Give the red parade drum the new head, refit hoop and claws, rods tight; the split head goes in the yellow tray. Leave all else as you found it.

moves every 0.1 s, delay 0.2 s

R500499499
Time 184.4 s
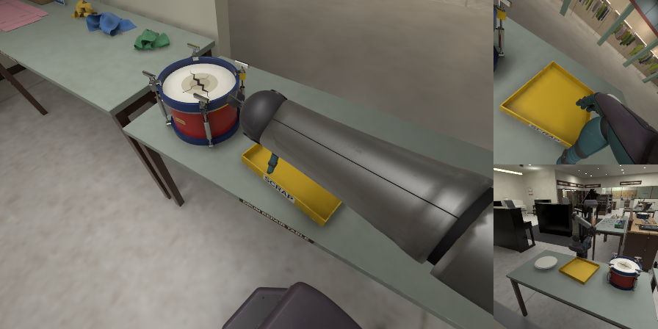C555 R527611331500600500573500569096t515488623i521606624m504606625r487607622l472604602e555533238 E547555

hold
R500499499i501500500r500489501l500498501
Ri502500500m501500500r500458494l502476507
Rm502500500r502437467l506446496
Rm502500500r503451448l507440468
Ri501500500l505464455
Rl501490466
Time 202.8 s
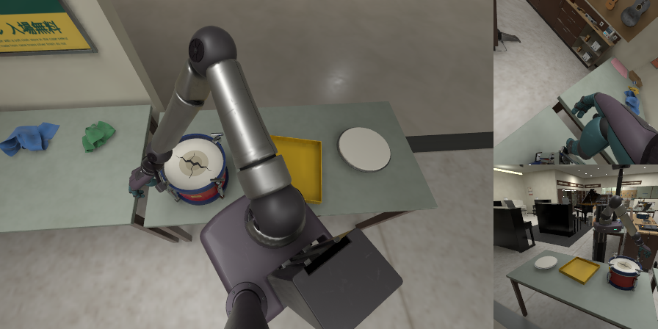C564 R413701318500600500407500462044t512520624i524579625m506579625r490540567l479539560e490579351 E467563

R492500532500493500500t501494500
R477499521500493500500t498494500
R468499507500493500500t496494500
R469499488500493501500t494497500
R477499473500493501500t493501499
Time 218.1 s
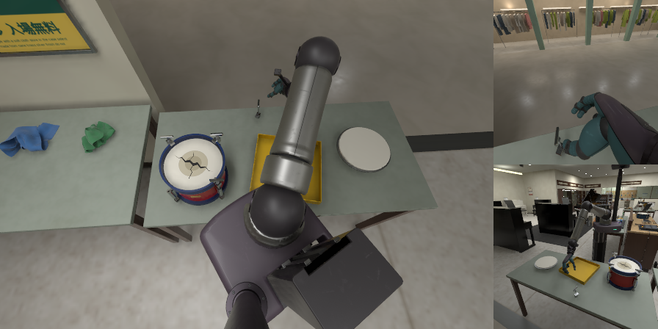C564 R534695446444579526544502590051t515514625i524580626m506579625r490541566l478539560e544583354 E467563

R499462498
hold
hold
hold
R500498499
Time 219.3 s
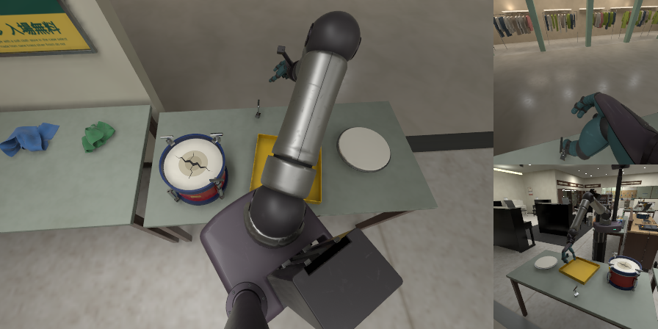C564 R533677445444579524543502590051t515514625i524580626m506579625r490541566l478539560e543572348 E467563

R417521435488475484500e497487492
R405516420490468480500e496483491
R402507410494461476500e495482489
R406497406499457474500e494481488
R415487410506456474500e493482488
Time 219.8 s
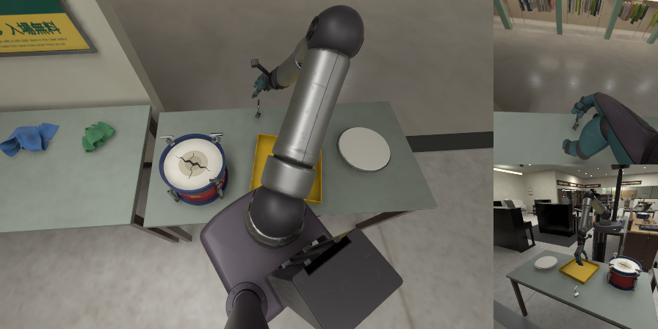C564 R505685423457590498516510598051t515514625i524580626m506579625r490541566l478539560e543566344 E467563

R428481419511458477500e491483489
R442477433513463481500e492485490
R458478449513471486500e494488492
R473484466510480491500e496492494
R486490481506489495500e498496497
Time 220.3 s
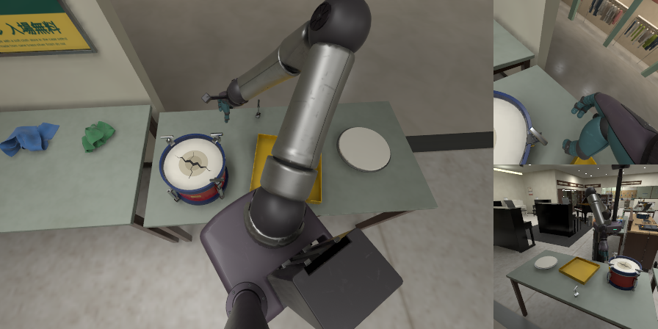C564 R476680391494600493463504593051t515514625i524580626m506579625r490541566l478539560e541560340 E467563

Re499499499
R498498497
hold
hold
hold
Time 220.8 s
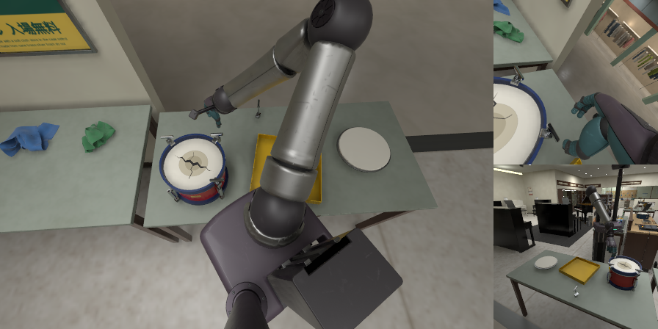C564 R471677384500600500452500587051t515514625i524580626m506579625r490541566l478539560e541559340 E467563

hold
R500500499
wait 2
R500515499t500505500i499494500m500495500
R500531498
R500544498t500505500i500494500m500495500
R500546499501500501500t499504500i500495500m500495500e516553530
R500534498t499504500m500496500e513541521
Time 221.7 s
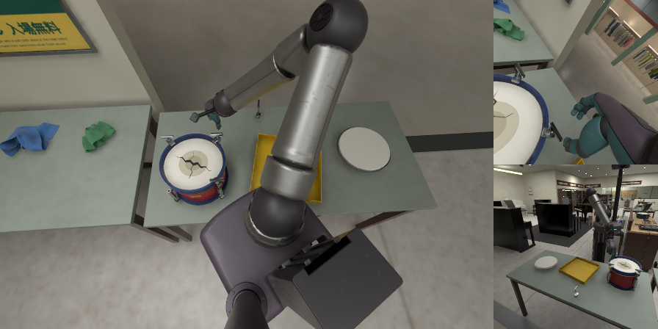C564 R470685384500600500452501588041t516519625i524574626m506574625r490541566l478539560e543567345 E467563

Rt500501500m500499500e509525511
Rt501506499i500496499m500497499r500500499l500500499
R500501499500500500500t500502500i500499500m500499500r500499500l501500500
hold
hold
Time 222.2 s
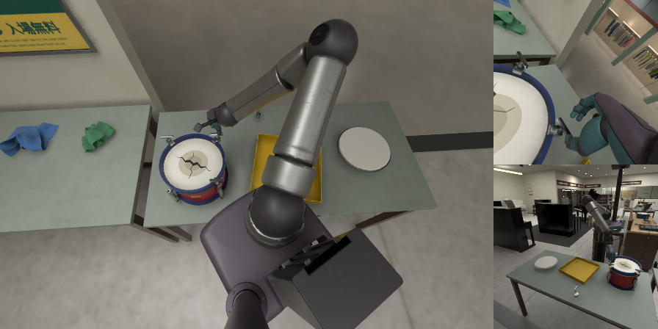C564 R470693384500600500452499587030t515524624i524568625m506570625r490540566l479539559e546577350 E467563

hold
R502509499500497500500
R502519500500495500500
R502523500500495500500
R501521499500494500500
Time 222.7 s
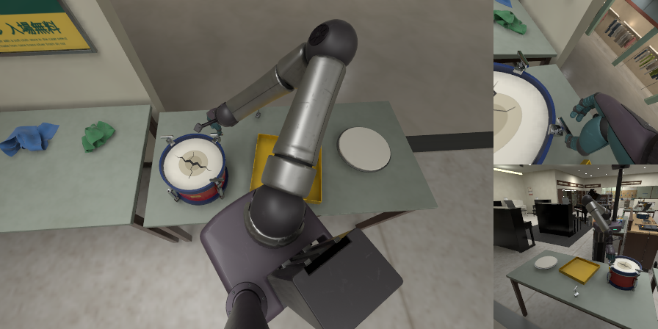C564 R471695384500600500450500586031t515523625i524569626m506570625r490540566l479539560e546579351 E467563

R501513499500484500500
R500506499500471500500
R500502500500462500500
R500500500500459500500
R500499500500460500500
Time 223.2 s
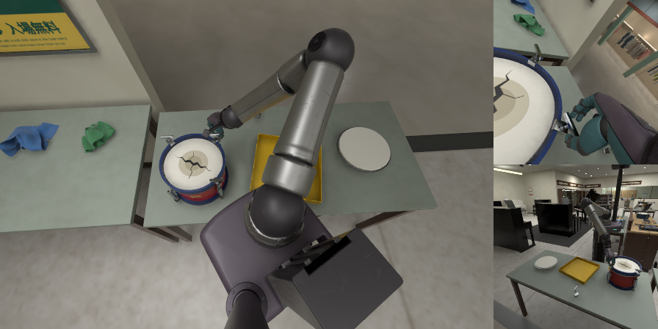C564 R470701384500600500429500570031t515523625i524569626m506570625r490540566l479539560e547581352 E467563

R500499499500461500500
R499499499500463500500i500500499
R499499498500464500500t495502499i501499499e487501505
R499500497500464500500t493502499
R498499498500465500500t491499499i502501499m500503500
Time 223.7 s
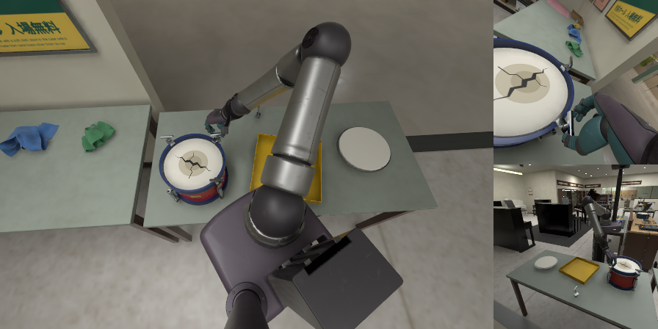C564 R470701385500600500403500525034t521522625i522572625m506570625r490540566l479539560e543579352 E467563

R496499501500474500500t491498499
R492499505499486500500t493495499i502505500m500505500
R486499509t496495499m500504500
R479499511t497493500i500506501m500506500
R469499507t498494500
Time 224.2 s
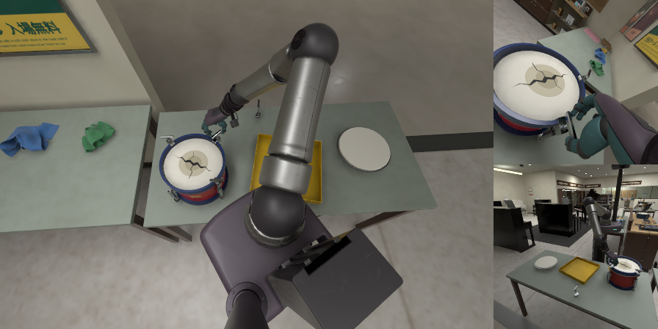C564 R468701386500600500400500493043t513518624i525575625m506575625r490540566l479539560e538581355 E467563

R463499500501501500500t499496500i499502500
R467499487501507501500t500499500
R478499476501513501500t501503500
R497499470500517501500t502506500
R515498472500519500500t505508501
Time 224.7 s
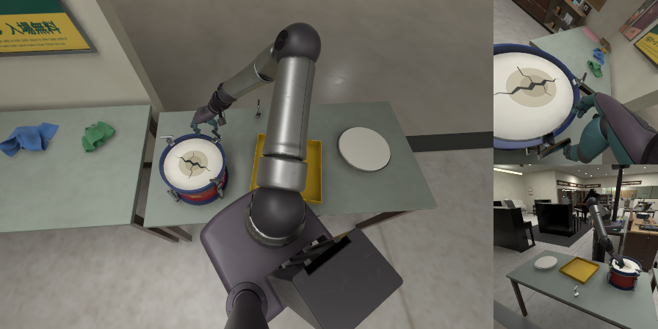C564 R456701385500600500400500498057t510507624i524579625m506579625r490540566l479539560e530582356 E467563

R529499483499520500500t508507501
R538500499500521500500t508502501
R535500519500521500500t506498501
R526500533500521500500t503495501
R508500539500521500500t500494500
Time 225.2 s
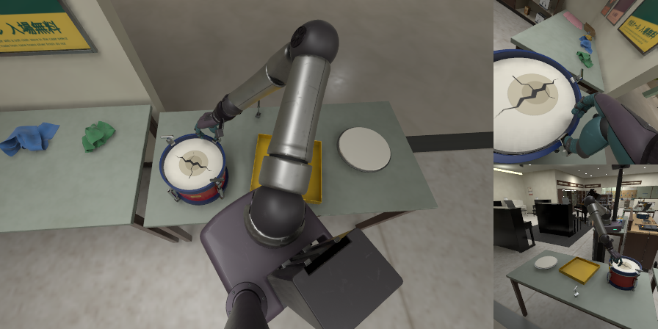C564 R465701381500600500403500525045t518520624i524579625m506579625r490540566l479539560e541579354 E467563

R491500537500521500500t497494500
R476499526501520500500t495497500
R468499510501520500500t494501500
R471499491500520500500t495504499
R481498476500520500500t497506499e493501502
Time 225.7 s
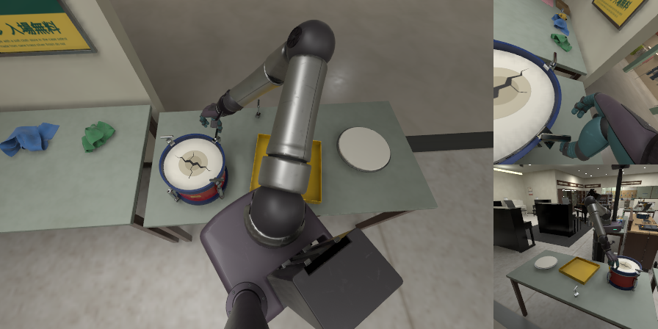C564 R462701394500600500414500551056t516509625i524579625m506579625r490540566l479539560e534579355 E467563

R498498468500520500500t501506500
R516499467500520500500t504505500
R531500478500520500500t506501501
R540500493500521500500t505497501
R538500512500521500500t503494501
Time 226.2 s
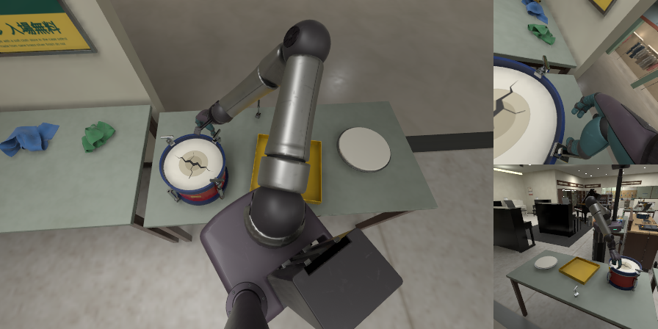C564 R462701385500600500432500573043t514521624i524579625m506579625r490540566l479539560e537580355 E467563

R530500527500520500500t499493500e508502498
R513500535500520500500t496494500e491501503
R497499536500520500500t495497500e477502507
R480499524500520500500t495501500e467503509
R471499509500520500500t496504500e464505510
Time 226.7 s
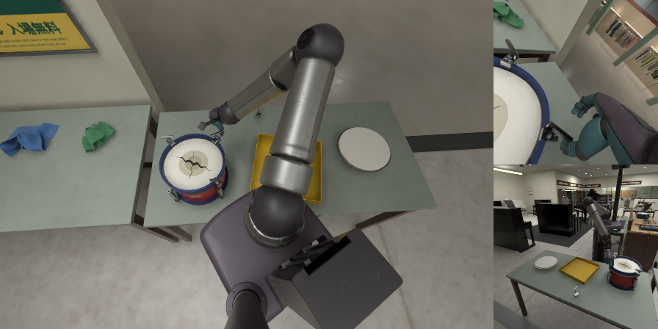C564 R471701395500600500455500589055t517509624i524579625m506579625r490540566l479539560e539581355 E467563

R473499489500520500500t499505500e468506508
R481499474501520500500t502506500e476505506
R498499465500520500500t504505500e488503503
R514499463500520500500t506502500e498500500
R530500473500520499500t505497500e509500499
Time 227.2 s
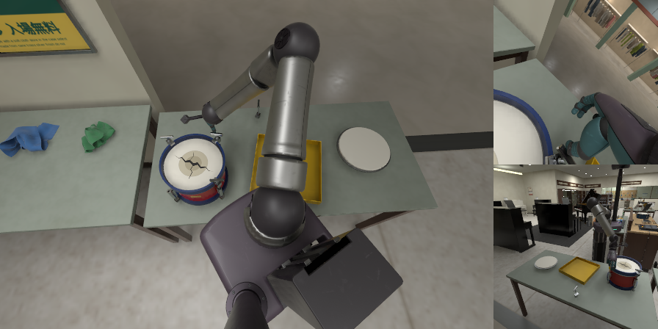C564 R463701393500600500481500598046t511519624i524579625m506579625r490540566l479539560e529582357 E467563

R540500487500520499500t503494501
R540500507500520500500t499493501
R533500522500520500500t496494500
R517499532500520500500t494498500
R499499533500520500500
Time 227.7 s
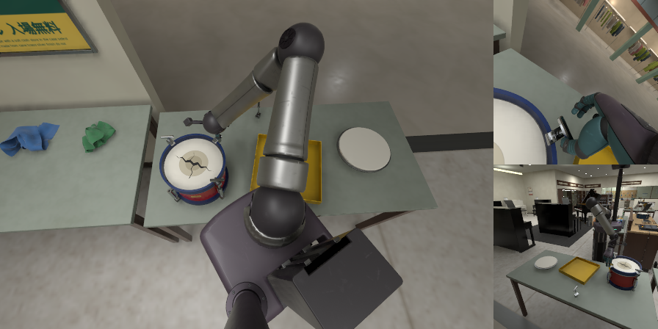C564 R475701389500600500509500600053t519511625i524579625m506579625r490540566l479539560e533582357 E467563

R482499522500520500500t496504500e475514509
R472499507500520500500t499506500
R472499487500520500500t502506500
R478499472500520500500t504505500
R494500462500520500500t505502500
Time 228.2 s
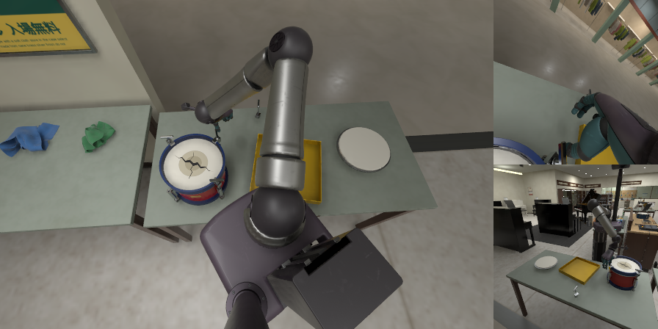C564 R471701397500600500537500593049t510515624i524579625m506579625r490540566l479539560e524586359 E467563

R510500459500520500500t505498500
R527500468500520500500t503494500e506499499
R538499482500519499500t500493500e516500499
R539499503500514499500t496494501e521499498
R531499519t495497500
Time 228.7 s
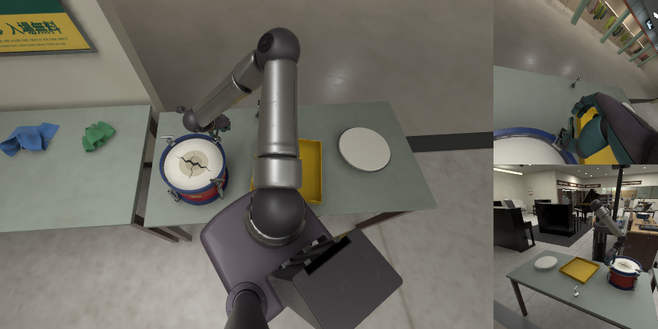C564 R475700385500600500561500579050t520515624i524579625m506579625r490540566l479539560e522586359 E467563

R515500525t494502500
R502498523500501500500
R496488514t499505500
R496479505t501503500
R499479500
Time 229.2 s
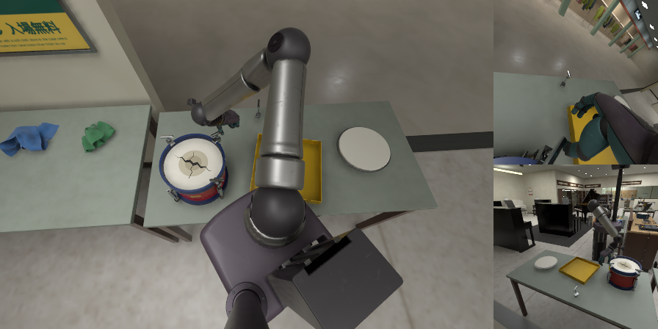C564 R481700392500600500566500575052t514513624i524579625m506579625r490540566l479539560e526586359 E467563

hold
hold
hold
hold
R498500486506500509500
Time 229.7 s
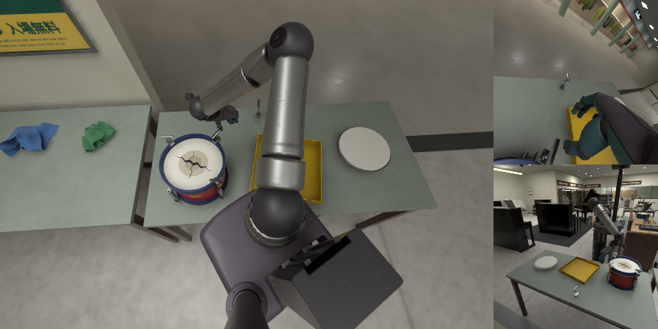C564 R481695392500600500566500575050t515514624i524579625m506579625r490540566l479539560e527582357 E467563

R496501472511501518500e520497496
R495503461515501525500e527500496
R494504458516501528500e528510499
R493509464516501527500e524522504
R491515474516501526500e521536509
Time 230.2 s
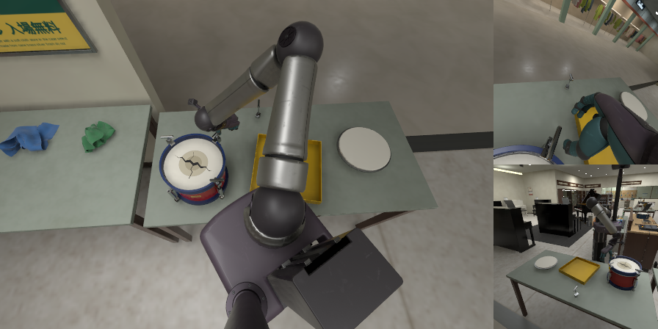C564 R478695384479597514566504575050t515514624i524579625m506579625r490540566l479539560e533582356 E467563

R491522487516502524500
R490526497516502521500
R490526503512502515500
R489523505
R489519506
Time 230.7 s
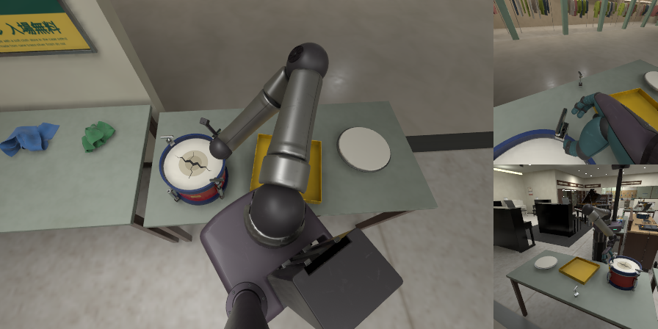C564 R474703379452581534566508574050t515514624i524579625m506579625r490540566l479539560e539599361 E467563

R490516506t500505500i500495500m500495500
R492512505
R494509504t500505500i500495500m500495500
Rt500504500i500495500m500495500
Rt500504500i500495500m500495500
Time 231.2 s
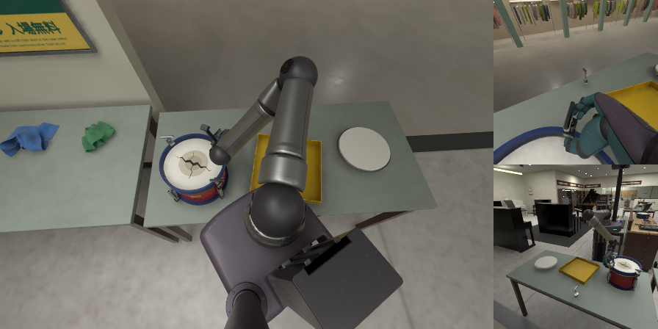C564 R470710382449578536566509574040t515519624i524574625m506574625r490540566l479539560e536606363 E467563

Rt500504500i500495500m500495500
Rt500501500i500495500m500495500
Rt500502500i500499500m500499500
Rt501509498i499497499m500497498r500501498l500500498
Rt501517496i499494498m500494497r500500497
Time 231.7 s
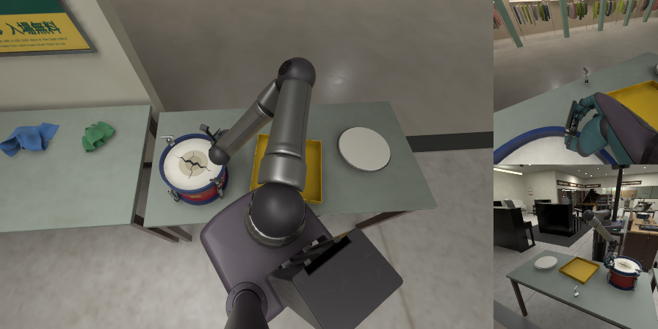C564 R469710382449578536566508574033t515521625i524569626m506569626r490540566l479539560e535607363 E467563

Rt501518496i499492498m500493497r500500497l500500497
Ri499491498m499491498r500500497
R500499499502500498500r500500497l501500498
R500498498504500496500t502517496r500500497l501501498
R500497498505500496500m500492497r500500497l500501498
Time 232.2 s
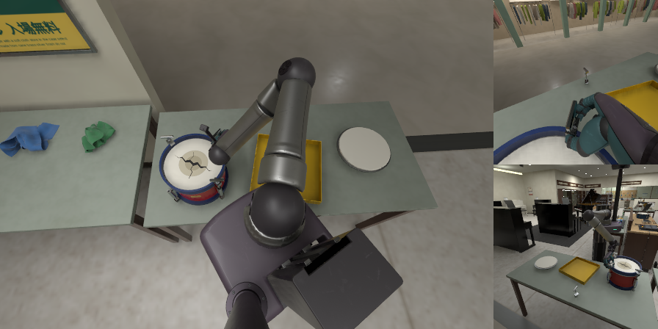C564 R469710382450578536566508574031t515523624i523568625m506569625r490540562l479539556e535607363 E467563

R500495499504500497500
R501491499r500501497l500500498
R501486499
R500479499t501517496l500501498e505485497
R500476499e505483496
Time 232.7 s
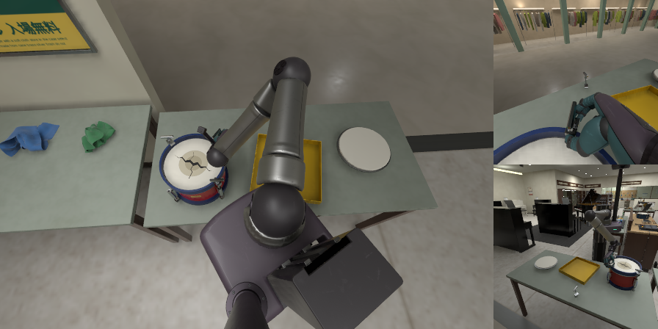C564 R469708382453579540566502575031t515523624i523568625m506569625r490541558l479540553e532606363 E467563

R501481500r499501499l500501499e506485497
R501489499e503492498
hold
Rr500502499l500500499
R500499499
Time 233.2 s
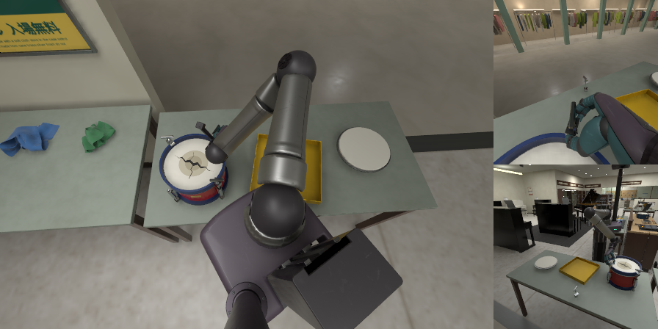C564 R469702382453579540567502575031t515523624i523568625m506569625r490542556l478542551e534601362 E467563

hold
Re489491500
Re474479499
Re459468497
Re453464495
Re449465492
Re448468489
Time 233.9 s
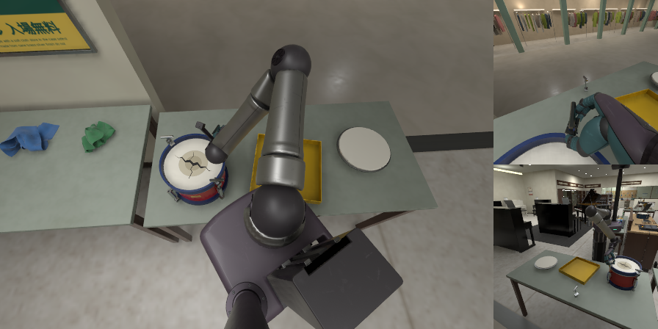C564 R469702382453579540566502575031t515523624i523568625m506569625r490543556l478542551e524593362 E467563

Re447471486
R507499504500499499500e453472484
R523498517500498499500e481476488
R539501530500496500500e510485494
R550509538500495500500e532498502
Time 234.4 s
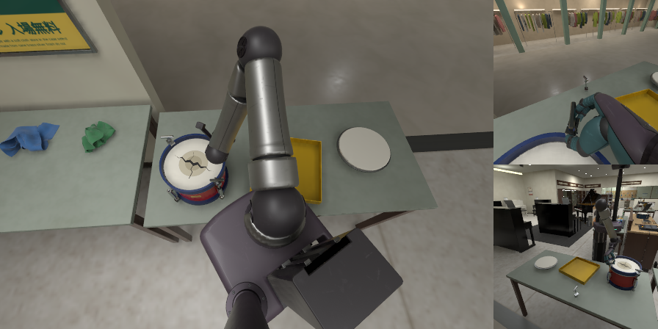C564 R470702383453579540566502575031t515523624i523568625m506569625r490543556l478542551e506582357 E467563

R554519540500494500500e542510508
R553526539500494500500e544519510
R552528538500494500500e544524509
R552529538500494500500e544525507
R552528538500494499500e543528505
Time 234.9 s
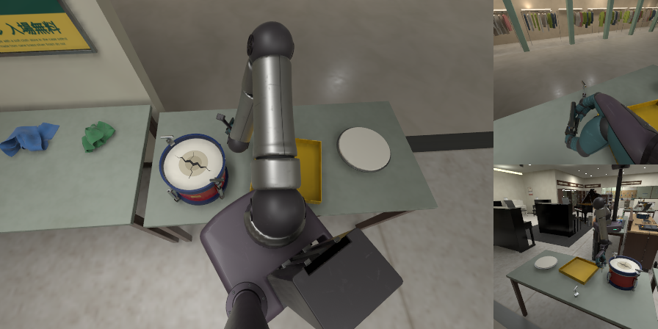C564 R488708398450578536560502580031t515523624i523568625m506569625r490543556l478542551e521585359 E467563

R553528538500495499500
R552529538500495499500
R552529538500495500500
R552529538500494500500
R552528538500494500500
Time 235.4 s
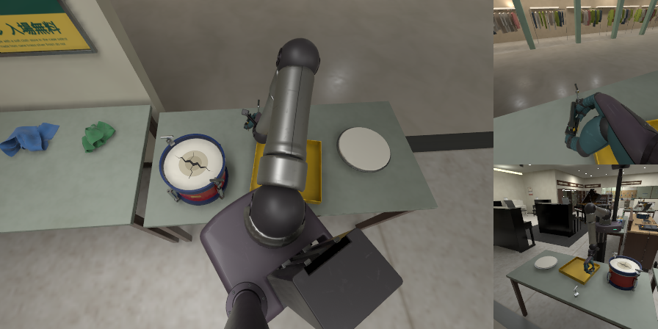C564 R509720413447579532554502584031t515523624i523568625m506569625r490543556l478542551e538597360 E467563

R551528538500494500500
R549528537501495500500
R545529533501496500500
R539531527501496499500
R529533520
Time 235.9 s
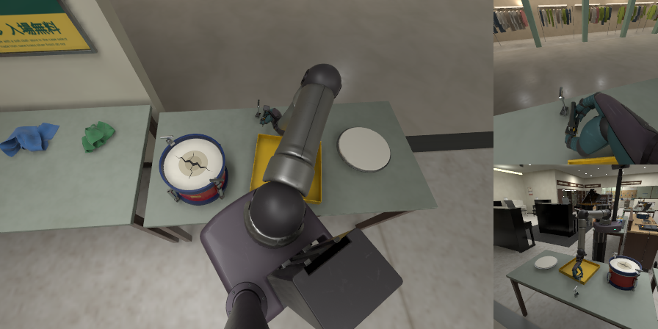C564 R528732429444578527546502589031t515523624i523568625m506569625r490543556l478542551e556614356 E467563

R518535512
R510536506
R504534501
R501529500
R500521499
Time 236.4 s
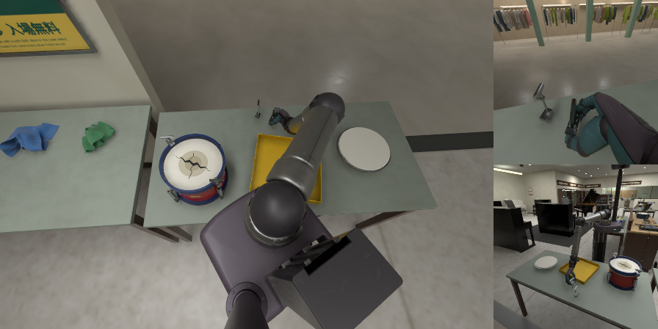C564 R538746436444579526544502590031t515523624i523568625m506569625r490543556l478542551e560632352 E467563

R500513499
R500506499
R500502499
hold
hold
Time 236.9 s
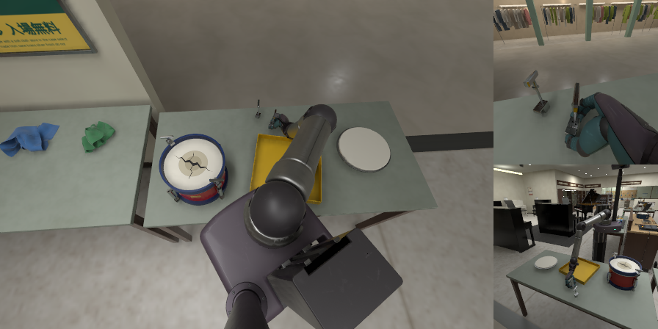C564 R538754436444579526544501590031t515523624i523568625m506569625r490543556l478542551e558639352 E467563

Rt500515497i500493499m500493498
Rt500506499i500497499m500497499
Rt500499500i500501500m500501500
Rt500497500i499503500m500503500
Rt500496500i499505500m500505500
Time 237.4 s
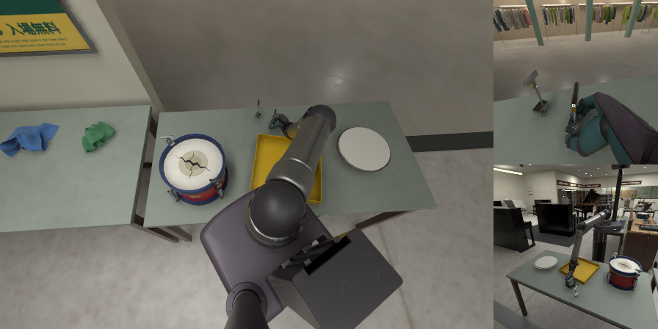C564 R538754436444579526544501590033t515522624i524569625m507569625r490543556l478542551e558639352 E467563

Rt500491500i500510500m500510500r500498504l500499503
Rt500494500i500508500m500508500
Rt500497500m500504500r500498507l501498506
Ri500501500l501499503
Rr500500504l500500503
